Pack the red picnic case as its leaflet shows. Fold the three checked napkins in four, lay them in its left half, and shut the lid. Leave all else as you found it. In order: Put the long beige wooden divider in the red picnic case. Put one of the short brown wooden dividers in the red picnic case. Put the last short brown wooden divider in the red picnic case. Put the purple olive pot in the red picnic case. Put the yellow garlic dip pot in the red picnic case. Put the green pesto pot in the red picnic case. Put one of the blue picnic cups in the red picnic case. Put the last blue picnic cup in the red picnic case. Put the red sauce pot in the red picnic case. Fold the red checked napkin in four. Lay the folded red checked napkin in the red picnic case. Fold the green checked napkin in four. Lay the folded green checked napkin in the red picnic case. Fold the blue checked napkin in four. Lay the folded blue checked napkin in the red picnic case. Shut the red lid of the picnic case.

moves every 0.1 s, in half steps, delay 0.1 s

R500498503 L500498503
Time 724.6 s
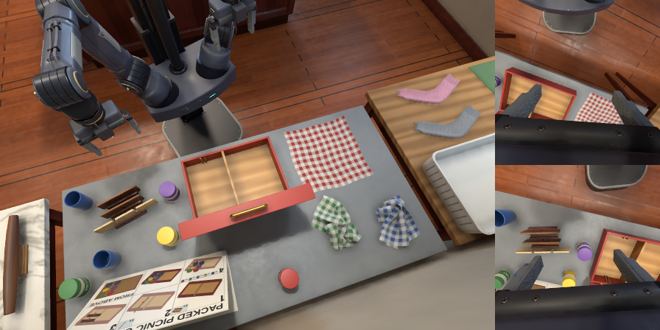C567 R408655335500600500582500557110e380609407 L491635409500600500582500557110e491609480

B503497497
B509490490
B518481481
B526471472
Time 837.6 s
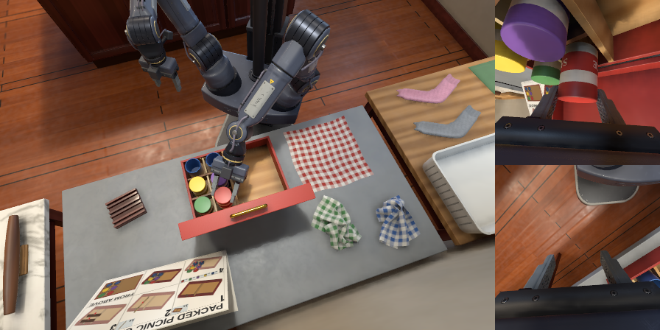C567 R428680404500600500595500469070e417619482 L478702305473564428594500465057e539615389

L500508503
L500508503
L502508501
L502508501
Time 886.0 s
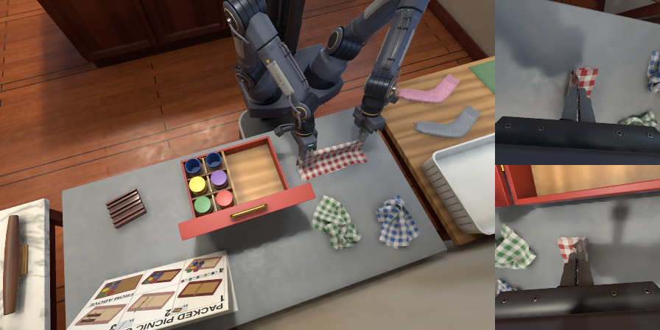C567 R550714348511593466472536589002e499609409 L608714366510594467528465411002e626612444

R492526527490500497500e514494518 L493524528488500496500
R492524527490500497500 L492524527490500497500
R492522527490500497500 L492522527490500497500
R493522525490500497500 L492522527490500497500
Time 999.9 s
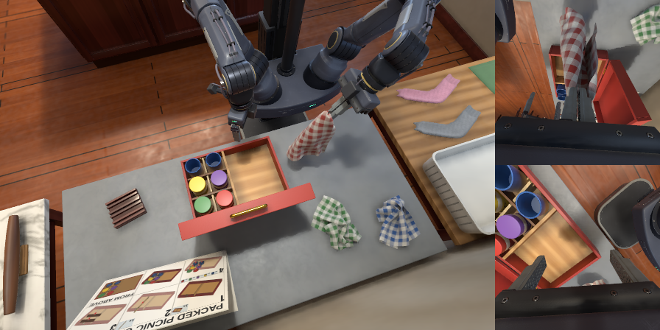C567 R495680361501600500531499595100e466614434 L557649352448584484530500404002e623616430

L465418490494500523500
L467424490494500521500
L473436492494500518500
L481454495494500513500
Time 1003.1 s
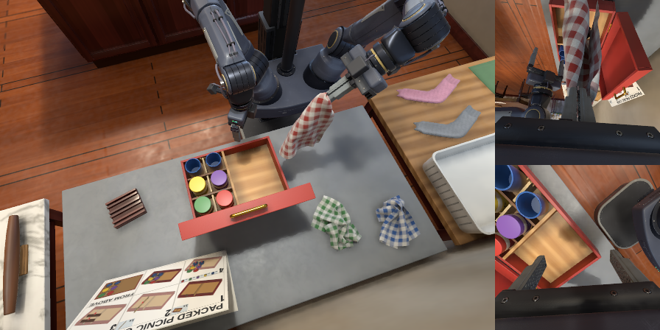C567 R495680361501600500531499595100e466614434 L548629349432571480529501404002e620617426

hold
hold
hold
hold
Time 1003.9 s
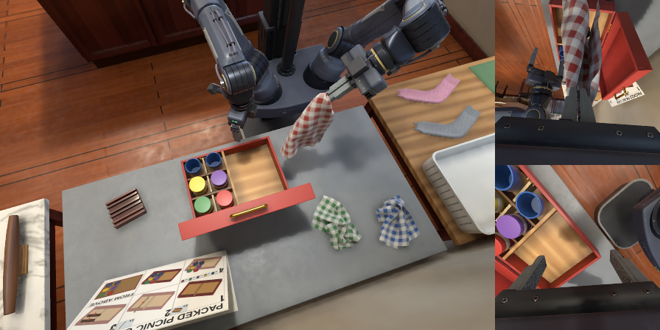C567 R495680361501600500531499595100e466614434 L548629349432571480529501404002e620617426

hold
hold
hold
hold
hold
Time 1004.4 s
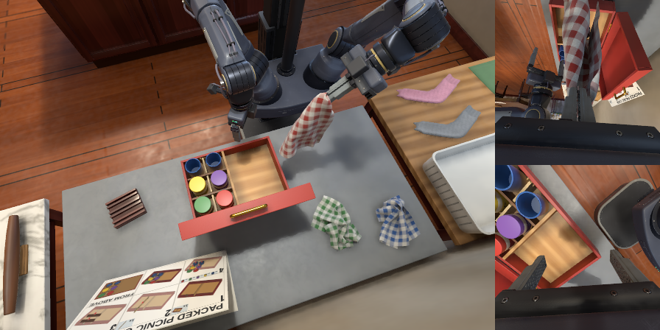C567 R495680361501600500531499595100e466614434 L548629349432571480529501404002e620617426

hold
hold
hold
hold
L503498502502498501500
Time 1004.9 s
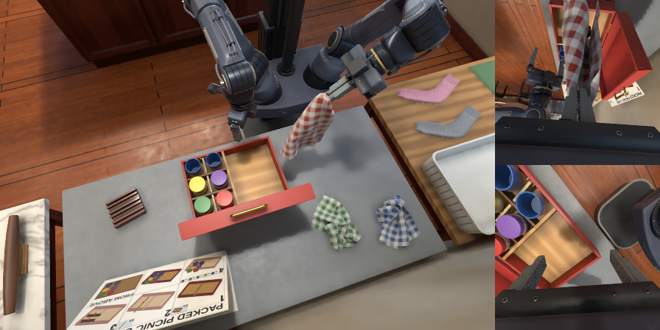C567 R495680361501600500531499595100e466614434 L548629349432571480529501404002e620617426

L502498501506494502500
L500498503512488504500
L499498504516482505500
L500498503521476506500
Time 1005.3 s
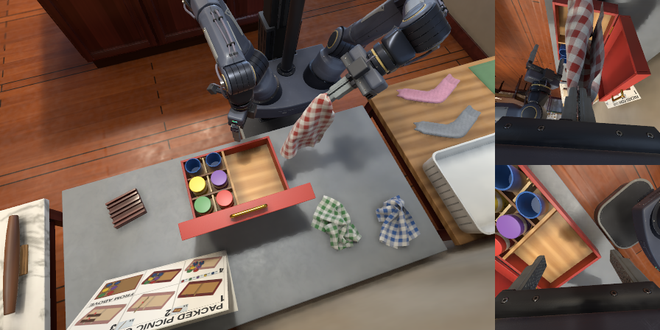C567 R495680361501600501531499595100e466614434 L548629349432571480537509408002e620617427

L500498503523474506500
L499498502525474507500
L499498502525474510500
L500498503525474510500
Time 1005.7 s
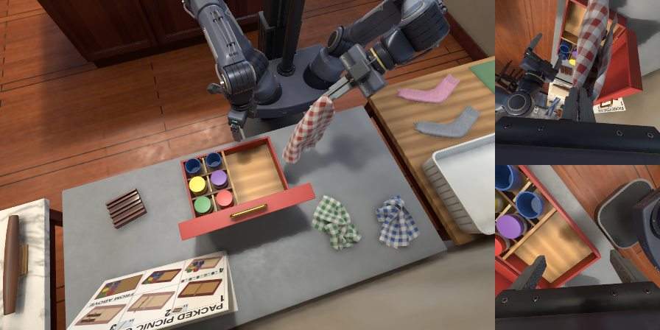C567 R495680361501600500531499595100e466614434 L548629349432571479553527420002e619616427

L500498503527472508500
L500498503525472507500
L499498502525472507500
L499498504525474507500
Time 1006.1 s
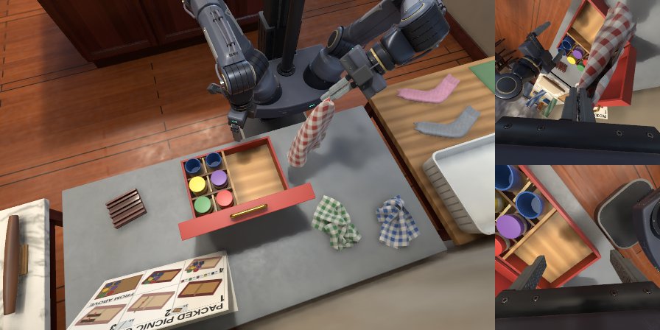C567 R495680361501600500531499595100e466614434 L548629349433571479566545440002e618616428

L500500503527474508500
L500498503524474509500
L499498502524472509500
L499498502524474509500
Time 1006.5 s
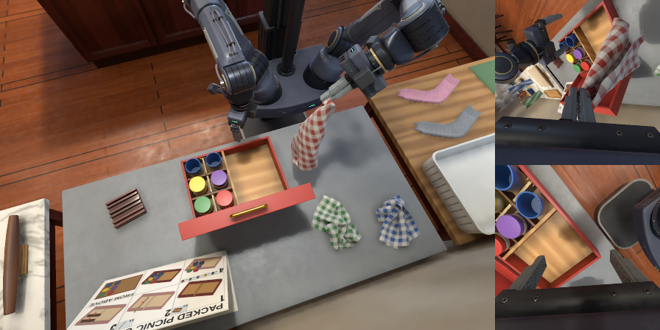C567 R495680361501600500531499595100e466614434 L548629349433571479573558463002e617615428

L500498503527474508500
L502498501527472508500
L499498502525472507500
L498498503525472507500
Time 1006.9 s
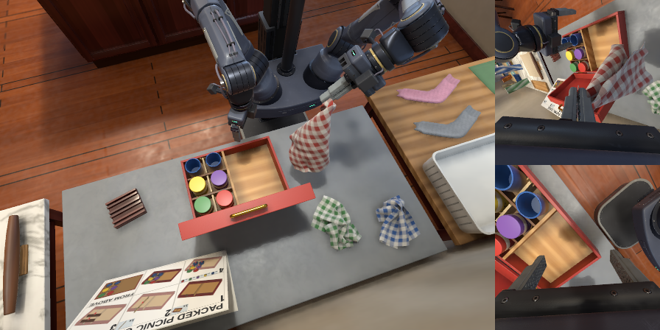C567 R495680361501600500531499595100e466614434 L547629349433571479574567491002e616615429

L500498503524474509500
L502498501524474509500
L500498503527474508500
L499498504527474508500
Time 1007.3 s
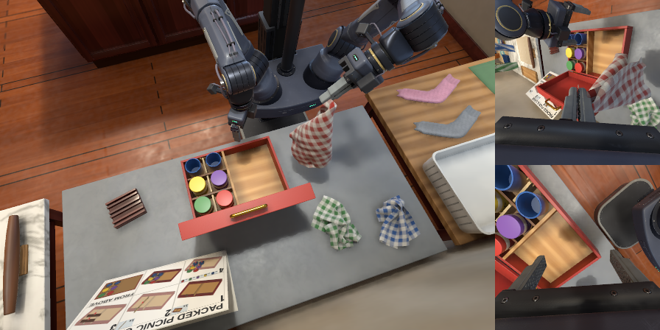C567 R495680361501600500531499595100e466614434 L547629349433571479569570518002e614614429

L500500503524472509500
L500500503524472509500
L500498503525474507500
L499500502527474508500
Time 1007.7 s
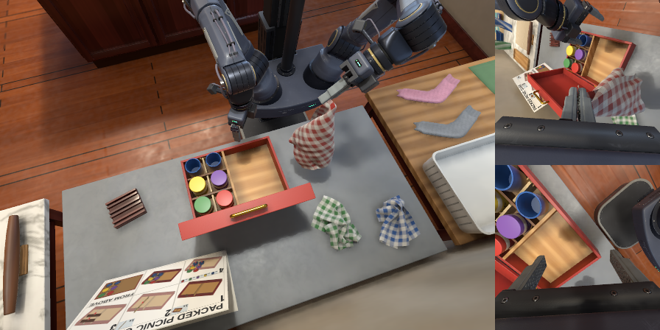C567 R495680361501600500531499595100e466614434 L547629349433571479558568544002e614614430

L499500502527472508500
L500500503524474509500
L500498503524474509500
L500500503525474507500
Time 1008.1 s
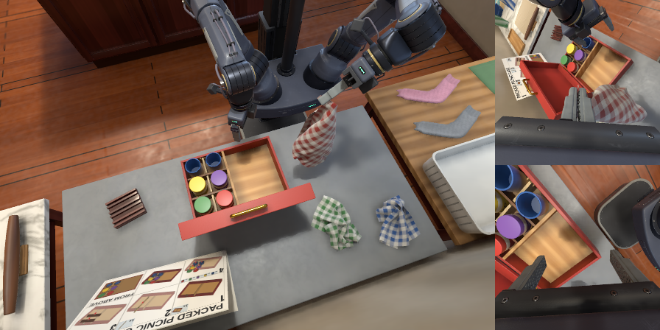C567 R495680361501600500531499595100e466614434 L547629348433571479542561567002e613614430

L499500502527472508500
L499500502527472508500
L500498503525474507500
L500498503524474509500
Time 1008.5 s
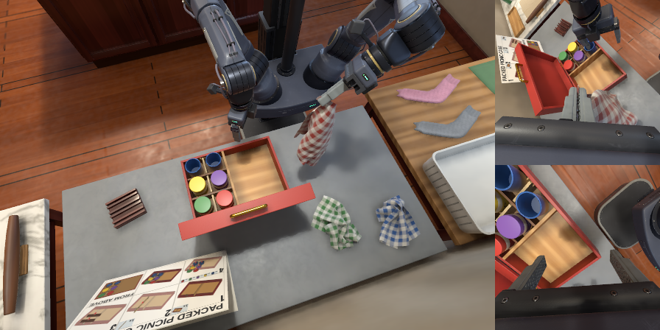C567 R495680361501600500531499595100e466614434 L546629348433571479524547585002e611613430

L499500502524472509500
L500500503527472508500
L500500503527474508500
L500500503524474509500
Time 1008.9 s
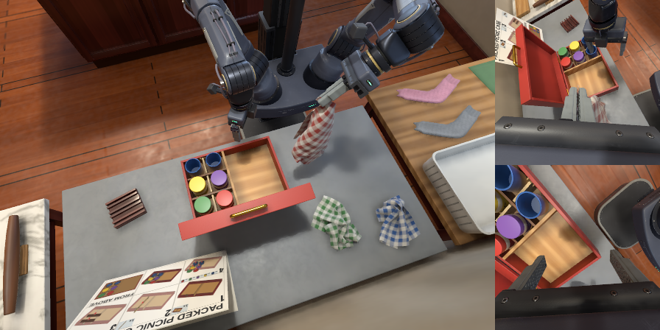C567 R495680361501600500531499595100e466614434 L546630348433571479503531595002e610613430

L499500502524474509500
L500498503525474507500
L500500503525472507500
L500500503522476507500
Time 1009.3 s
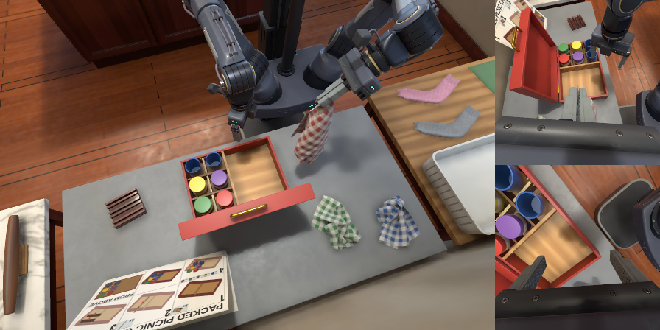C567 R495680361501600501531499595100e466614434 L546630348433571479482512598002e610613431

L500498503518480506500
L500498503515486504500
L500498503509490502500
L500500503503496502500
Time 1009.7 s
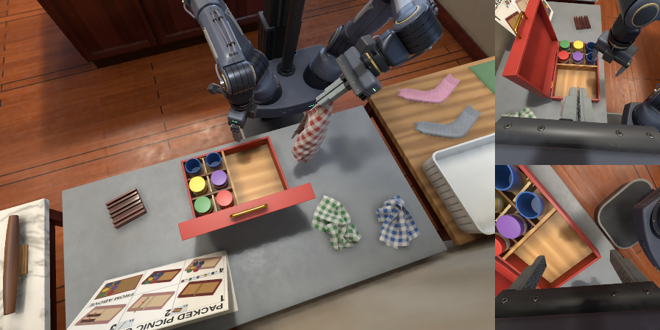C567 R495680361501600501531499595100e466614434 L545630348433571479471501596002e609613431

hold
L502498501500500500500
hold
hold
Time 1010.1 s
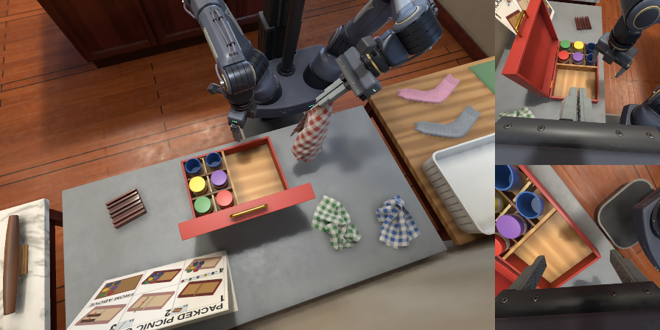C567 R495680361501600500531499595100e466614434 L545630348433571479470500595002e609613431

hold
hold
hold
hold
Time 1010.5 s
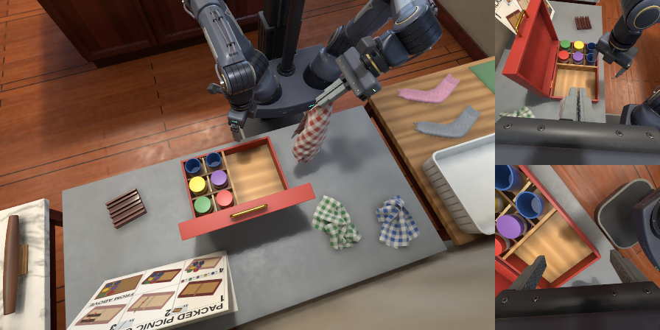C567 R495680361501600500531499595100e466614434 L545630348433571479470500595002e609613431

hold
hold
hold
hold
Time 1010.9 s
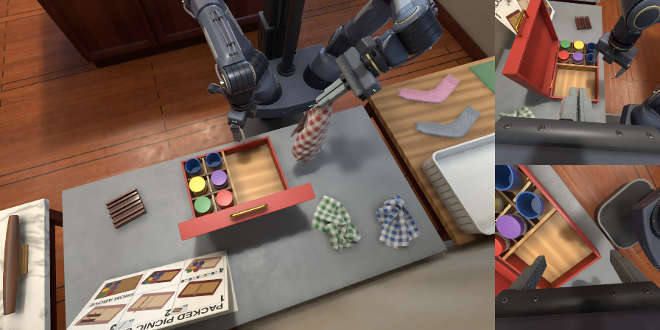C567 R495680361501600500531499595100e466614434 L545630348433571479470500595002e609613431

hold
L503504505
L509510507
L517520508
L523528510
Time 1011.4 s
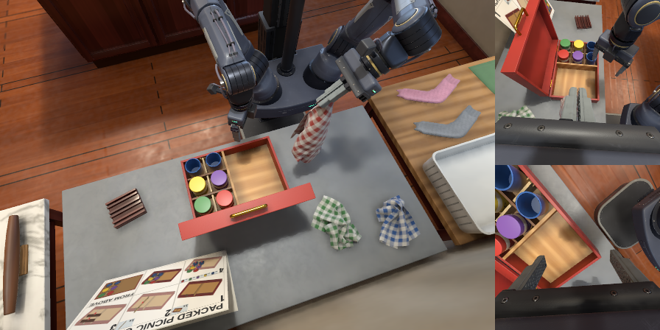C567 R495680361501600501531499595100e466614434 L547633349433571479470500596002e610612433

L530538513
L537544514
L545550517
L549552518502500501500
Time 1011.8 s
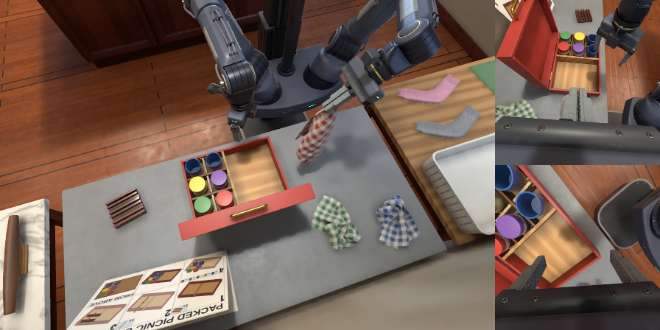C567 R495680361501600501531499595100e466614434 L554642351433571479470500595002e616611438

L551552520
L554554519
L552552518
L554554519
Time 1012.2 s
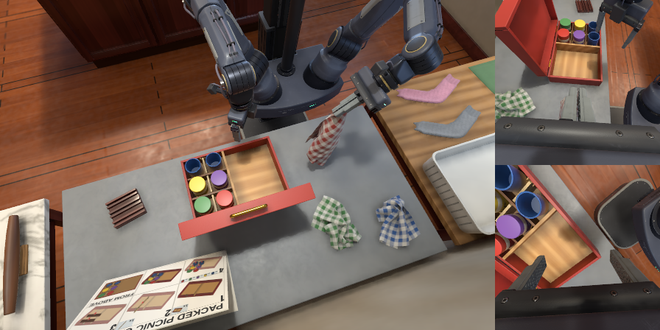C567 R495680361501600501531499595100e466614434 L565654355432570479470500595002e622611444

L554554519
L554552519
R503498502 L554554519
R510498503499502502500 L554554519
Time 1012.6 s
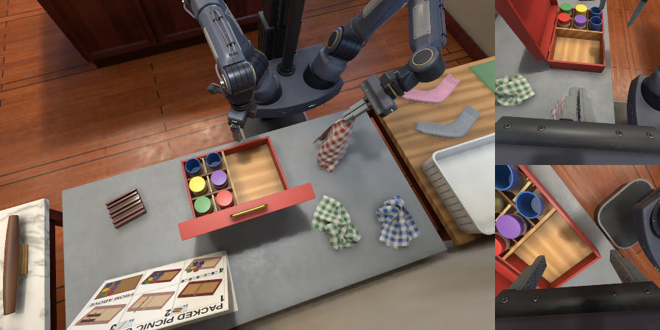C567 R496680361501600500531499595100e466614434 L577666359432570479470500595002e625611448

R520498503499508502500 L555556520
R533496503500512500500 L556556519500500497500
R550494504500518500500 L556554519
R562494505500524500500 L554550519
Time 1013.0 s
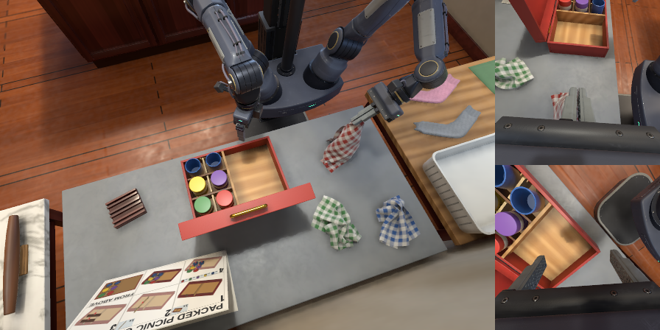C567 R503679362500600500539500592100e469613432 L589678362433571479470500595002e628612449

R569494506500526500500 L555552520502500497500
R572492506500526500500 L555552520
R575492505500528500500 L555552520501500496500
R575492505500528500500 L557554522501500496500
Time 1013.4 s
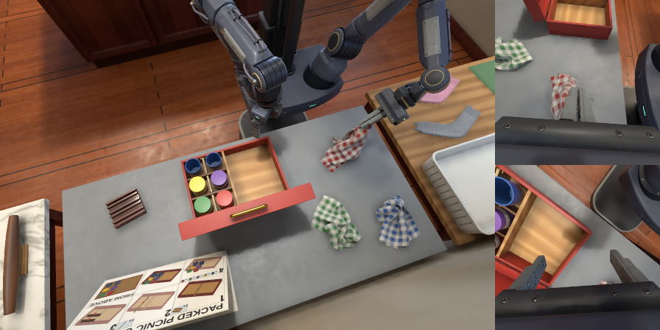C567 R518678363500600500557500582100e475611427 L601689366434572479470500595002e631613448

R572492506498528499500 L555552520501500496500
R573492504498528499500 L555554520501500496500
R570494504500528500500 L554552519501500496500
R572494506500528500500 L556552519502500497500
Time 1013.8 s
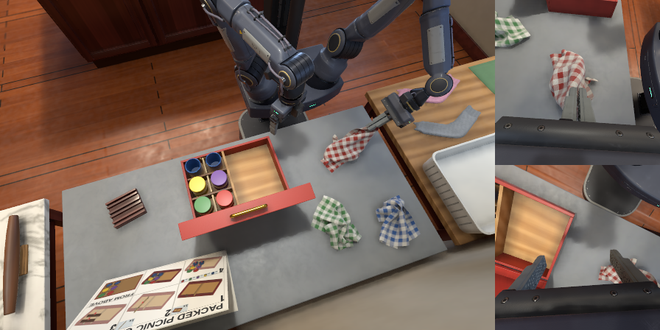C567 R534677363499600500573501568100e483609422 L612701370436574480470500596002e634615446

R572494506500526500500e552492485 L556552519502500497500
R572492506498526499500 L554550519501500496500
R562494505498524499500 L551542520502500494500
R550496504500520500500 L551536520502500494500
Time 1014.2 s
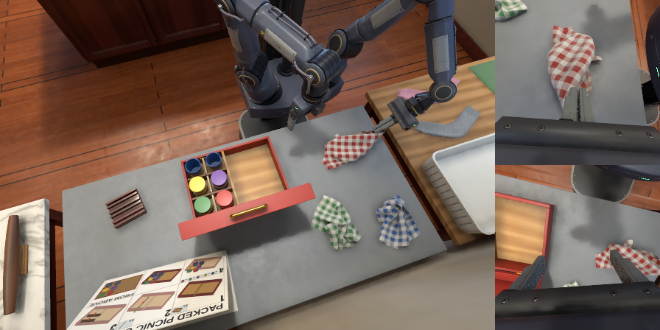C567 R549676364499600500585501553100e494607419 L624712374438576481471500596002e638618442

R536496503501514498500 L544526515502500494500
R524496501500508497500 L536518513
R510498503498504499500 L524508509501498496500
L515502507
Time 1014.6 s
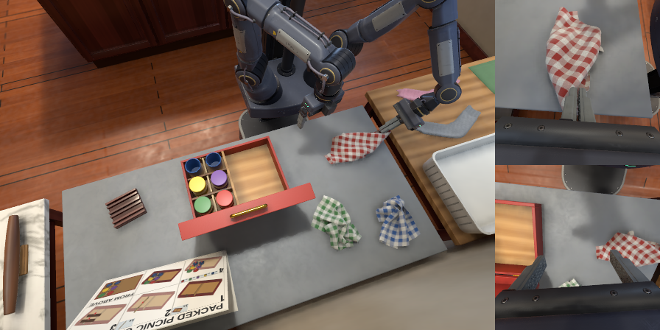C567 R555675365499600500589501546100e498607418 L633716377441578482470500595002e640619441

L505498504500500497500
hold
hold
hold
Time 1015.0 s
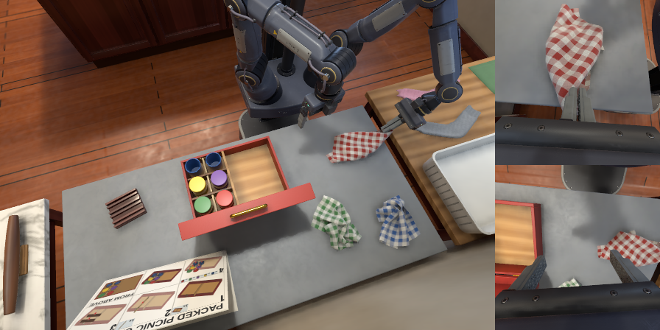C567 R555675365500600500589501546100e498607418 L633716377441579482470500595002e640619441

R497498500
R496498499 L497500500
R494500501
hold
L497498500
R499498502
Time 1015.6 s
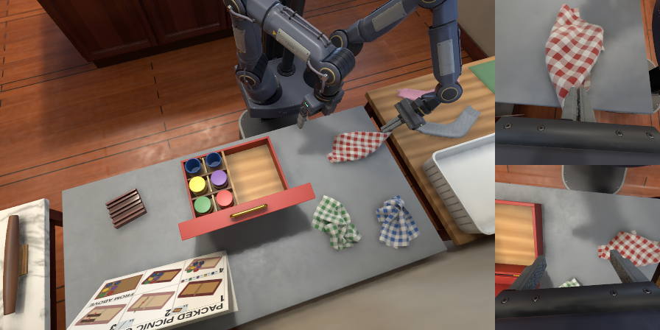C567 R555675364500600500589501546100e498607418 L633716377441579482470500595002e640619441

hold
R500500503
R506506505500502500500 L500498497
R515512510500502500460 L501496493
R526522515500504500460 L501492486501500498500
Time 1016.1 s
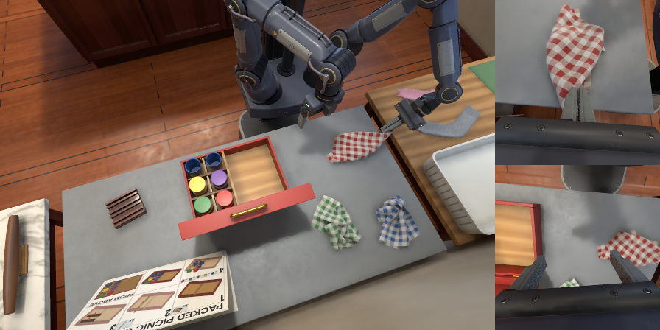C567 R556677365500600500589501545100e499607418 L633716376441579482470500595002e640620440

R538532522500504500460 L503490477501500496500
R550540527500506500500 L505490468501500496500
R559548531500508500500 L506488464501500496500
R562550531501508498460 L505486461502500494500
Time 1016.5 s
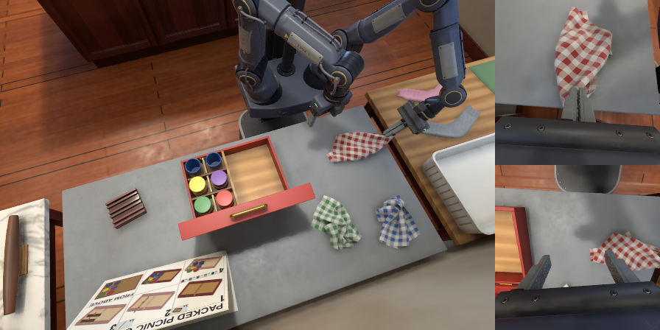C567 R567685370499600500591501541070e507607417 L634714369444581483471500596002e640621437

R564550532500508497500 L505484461502500494500
R562550534498508499500 L505486461502500494500
R562550534500508500500 L507488462499498494500
R561550533501508498500 L504488465499500494500
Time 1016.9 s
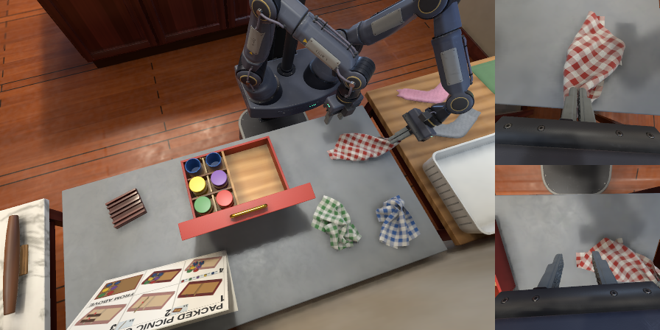C567 R581697377499600500593501535044e519609416 L636712361447583484470500595002e639622431

R559548531500508497500e562514505 L503488474501500496500
R552542528500506497500 L501492483
R544536525500504500500 L501494488
R530526516500504500500 L498496493
